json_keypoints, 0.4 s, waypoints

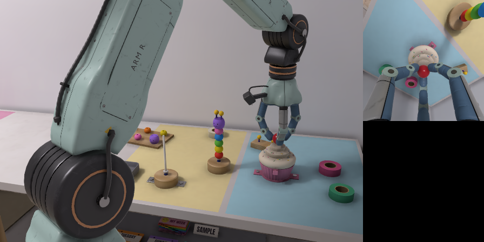R 458 -141 106, 1 0 -100, 90 44 1, 22, tips 0 -19 146, 16 10 146, -16 9 146. Base. Camera -338 -360 475, 79 49 -37, 51 -86 -4
{"arm": {"points": [456.8, -141.3, 226.4, 439.5, -150.5, 106.2, 476.9, -132.3, 106.6], "thumb": [0.0, -18.8, 145.5], "index": [15.9, 9.8, 146.0], "middle": [-16.5, 9.1, 145.9]}, "base": [0.0, 0.0, 0.000]}

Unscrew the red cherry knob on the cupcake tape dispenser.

{"arm": {"points": [456.8, -141.6, 226.4, 454.9, -154.2, 106.3, 461.5, -128.4, 106.5], "thumb": [0.0, -6.4, 140.1], "index": [-0.2, -0.2, 136.7], "middle": [-0.1, 0.3, 137.3]}}
